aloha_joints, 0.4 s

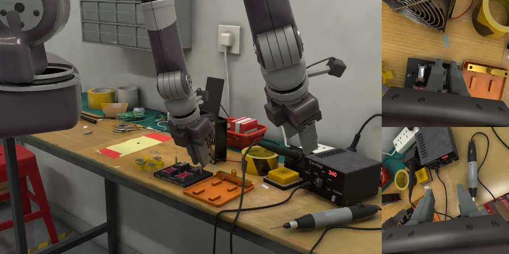R joints 20 38 19 105 103 26 66, 518 -260 176, 50 26 -82, -1 -95 -31, 44. L joints -31 49 37 83 -102 20 -28, 465 33 42, 39 16 -91, 36 -93 -1, 14. Torso joints 750. Base. Camera -43 -890 451, 44 85 -30, 89 -46 0
[-0.540, 0.858, 0.640, 1.444, -1.773, 0.347, -0.491, 0.15, 0.357, 0.658, 0.330, 1.831, 1.802, 0.448, 1.149, 0.47, 0.750, 0.000, 0.000, 0.000]

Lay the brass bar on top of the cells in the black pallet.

[-0.587, 0.911, 0.428, 1.524, -1.523, 0.351, -0.719, 0.20, 0.357, 0.659, 0.330, 1.831, 1.800, 0.448, 1.150, 0.47, 0.750, 0.000, 0.000, 0.000]
